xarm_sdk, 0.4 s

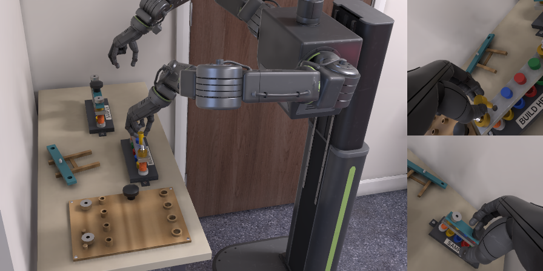R 494 -310 214, 0 0 -100, 100 1 0, 35, tips 13 16 105, 19 63 105, 5 63 105, -8 34 55, -18 33 50. L 491 -39 124, 0 0 -100, -99 17 0, 11, tips 13 -27 104, 20 -50 105, 5 -51 105, -9 -36 47, -18 -35 42. Base. Camera 666 1125 856, -25 -81 -53, -96 27 4
right.set_servo_cartesian([493.8, -309.6, 213.6, 179.8, -0.1, 90.4])
right.set_gripper_position(366)
right.move_thumb(12.7, 15.5, 104.6)
right.move_index(19.5, 62.9, 105.1)
right.move_middle(5.1, 62.8, 105.0)
right.move_ring(-7.9, 34.1, 55.3)
right.move_little(-17.5, 33.1, 50.0)
left.set_servo_cartesian([491.5, -39.4, 124.3, 179.9, 0.0, -99.6])
left.set_gripper_position(115)
left.move_thumb(12.6, -26.9, 104.2)
left.move_index(19.5, -50.3, 105.2)
left.move_middle(5.5, -50.6, 105.2)
left.move_ring(-8.6, -35.6, 46.7)
left.move_little(-18.3, -35.2, 42.4)
base.move(0.0, 0.0, 0.0)

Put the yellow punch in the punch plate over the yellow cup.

right.set_servo_cartesian([493.7, -309.6, 213.6, 179.8, -0.1, 90.4])
right.move_thumb(12.8, 15.3, 104.6)
right.move_middle(5.1, 63.0, 105.0)
right.move_little(-17.8, 33.2, 50.0)
left.set_servo_cartesian([491.2, -39.6, 120.4, 179.9, -0.1, -99.7])
left.set_gripper_position(0)
left.move_thumb(14.6, -40.1, 99.6)
left.move_index(18.1, -42.4, 102.5)
left.move_middle(5.0, -44.4, 102.1)
left.move_ring(-8.7, -35.8, 46.4)
left.move_little(-18.0, -35.2, 42.4)
base.move(0.0, 0.1, 0.0)
